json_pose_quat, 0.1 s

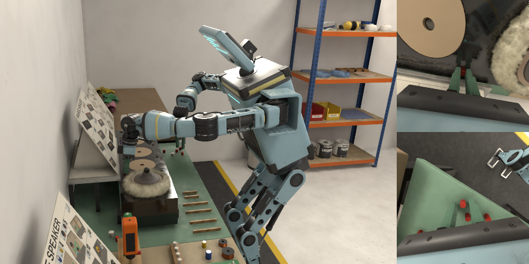R 349 -336 25, 0 0 -100, -71 71 0, 28. L 684 181 147, 15 1 -99, 0 100 0, 12. Base. Camera 731 1609 835, -23 -91 -34, -97 23 3
{"right": {"position": [0.349, -0.336, 0.025], "rotation": [0.000, 0.383, -0.924, 0.001], "gripper": 0.028}, "left": {"position": [0.684, 0.181, 0.147], "rotation": [0.077, -0.001, 0.997, 0.002], "gripper": 0.012}, "base": [0.000, 0.000, 0.000]}

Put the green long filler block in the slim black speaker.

{"right": {"position": [0.350, -0.336, 0.025]}, "left": {"position": [0.684, 0.180, 0.144], "gripper": 0.000}}
